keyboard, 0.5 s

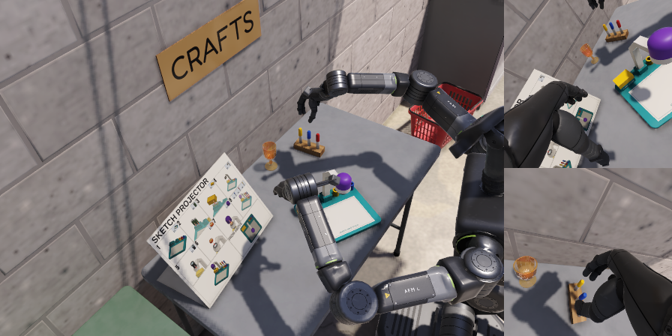R 100 1052 1314, -21 97 -8, -44 -2 90, 43, tips 15 18 124, 23 76 125, 6 76 125, -10 40 66, -22 39 59. L 26 1035 858, 0 100 0, 27 0 -96, 96, tips 15 12 123, 21 -106 124, 4 -106 125, -13 -107 122, -28 -104 102. Base. Camera 1277, -7 70 71, 99 10 0

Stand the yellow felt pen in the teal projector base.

R> a16 f72 w60 k1 e9 j1 x1
